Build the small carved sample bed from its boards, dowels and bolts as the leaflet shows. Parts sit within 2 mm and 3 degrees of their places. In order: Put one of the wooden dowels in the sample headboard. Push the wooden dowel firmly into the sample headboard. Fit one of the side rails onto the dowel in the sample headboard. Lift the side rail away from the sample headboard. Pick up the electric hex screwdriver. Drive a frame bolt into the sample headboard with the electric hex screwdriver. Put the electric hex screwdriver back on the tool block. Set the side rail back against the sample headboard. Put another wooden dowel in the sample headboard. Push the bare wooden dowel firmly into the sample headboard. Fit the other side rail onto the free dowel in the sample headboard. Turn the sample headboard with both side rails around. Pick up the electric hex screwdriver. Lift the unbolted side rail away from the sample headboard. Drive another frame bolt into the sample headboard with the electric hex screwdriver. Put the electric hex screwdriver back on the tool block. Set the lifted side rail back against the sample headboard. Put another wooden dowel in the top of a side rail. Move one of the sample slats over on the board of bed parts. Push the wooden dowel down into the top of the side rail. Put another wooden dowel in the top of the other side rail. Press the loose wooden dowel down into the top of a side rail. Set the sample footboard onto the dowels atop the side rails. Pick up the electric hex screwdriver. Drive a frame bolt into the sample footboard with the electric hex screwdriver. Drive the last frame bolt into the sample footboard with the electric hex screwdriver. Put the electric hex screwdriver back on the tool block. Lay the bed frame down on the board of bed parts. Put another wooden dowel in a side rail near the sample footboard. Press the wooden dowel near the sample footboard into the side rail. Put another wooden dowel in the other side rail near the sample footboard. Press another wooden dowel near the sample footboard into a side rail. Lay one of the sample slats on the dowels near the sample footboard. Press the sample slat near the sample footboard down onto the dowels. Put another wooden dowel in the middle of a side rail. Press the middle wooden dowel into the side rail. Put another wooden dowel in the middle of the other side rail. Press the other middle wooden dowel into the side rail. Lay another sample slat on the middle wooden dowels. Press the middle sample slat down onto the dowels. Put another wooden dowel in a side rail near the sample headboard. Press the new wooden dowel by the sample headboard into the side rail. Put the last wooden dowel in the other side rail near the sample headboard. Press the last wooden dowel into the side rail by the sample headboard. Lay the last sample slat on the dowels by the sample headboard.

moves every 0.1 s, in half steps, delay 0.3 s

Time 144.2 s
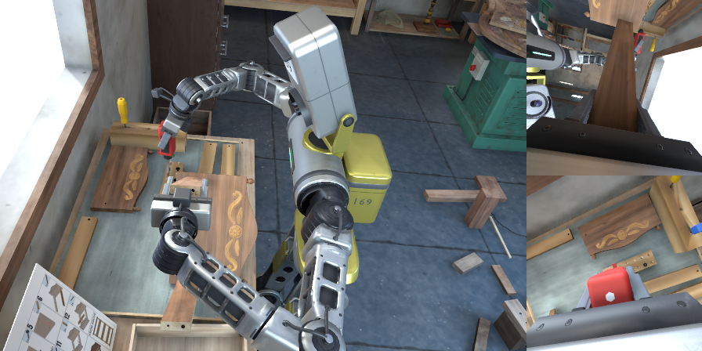C542 R448729529463593504509500600042e509694585 L477669422500511599400500500060e542676339

L498518450510498500500
L499510473506500501500
R500498500
L499502498
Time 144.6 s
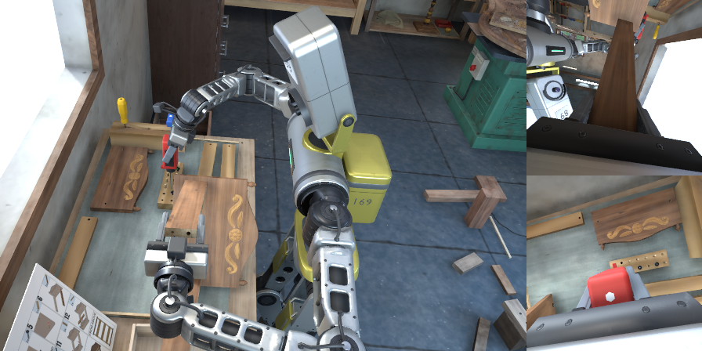C542 R450733524462593500500500600042e509696584 L477673406499497600400500499060e549678339

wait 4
R501502504
R502506512
R503510516
R503514516
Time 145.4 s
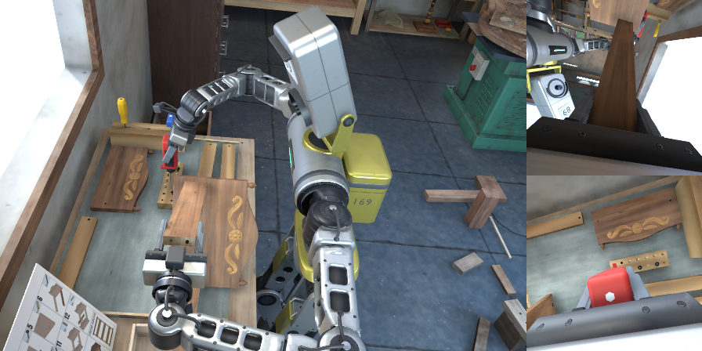C542 R450733525462593500501501600042e509696584 L477674404499496600400500499060e549678339

R502514512
R501510507
R500508503
R500506500
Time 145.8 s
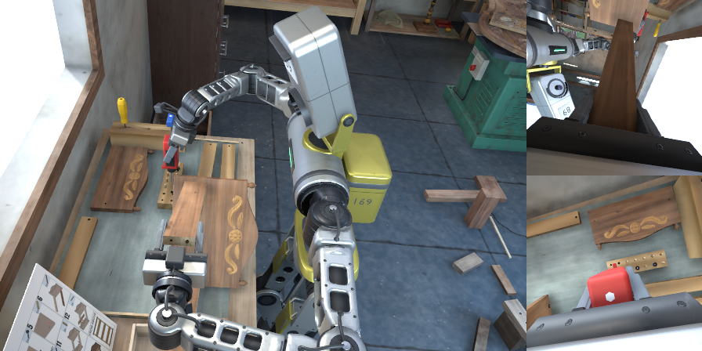C542 R450737528462593500501501600042e512696586 L477674404499496600400500499060e549678339

R500504500
hold
R500502500
R497502500
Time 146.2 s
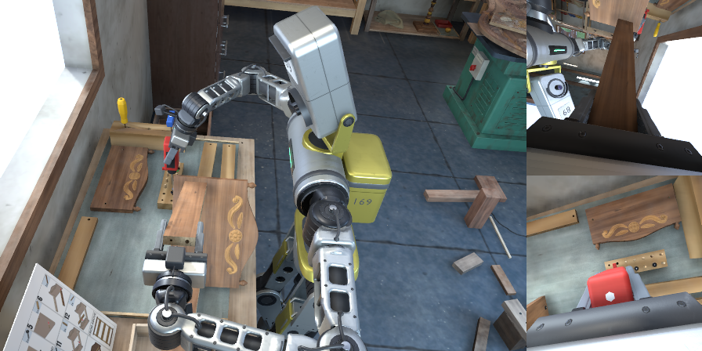C542 R450738528462593500501500600042e513696586 L477674404499496600400500499060e549678339

R499502498
R503502497
R504502499
R504502502
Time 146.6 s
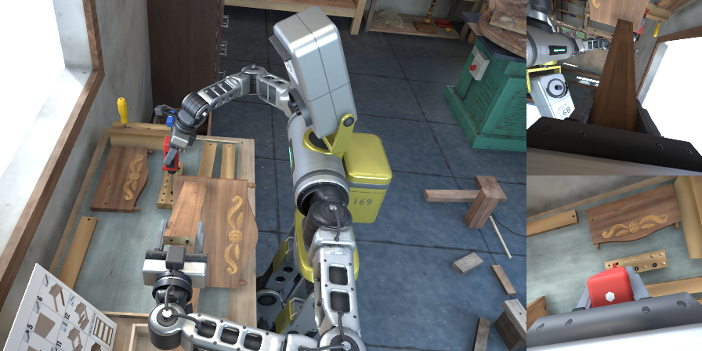C542 R450738528462593500501500600042e513696586 L477674404499496600400500499060e549678339

R503502503
R498502504
R497502503
R496502501
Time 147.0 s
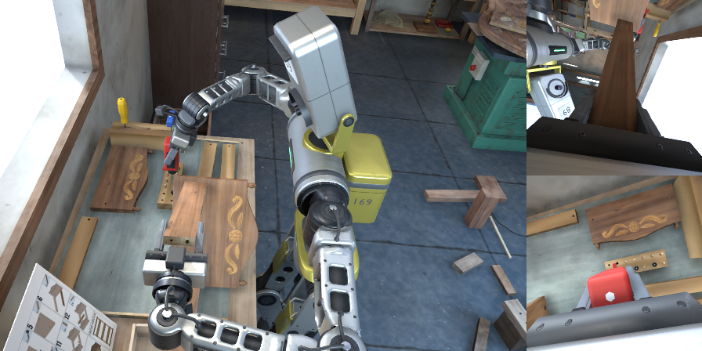C542 R451738528462592500501501600042e513696587 L477674404499496600400500499060e549678339

R497502497
R500502497
hold
L500500500
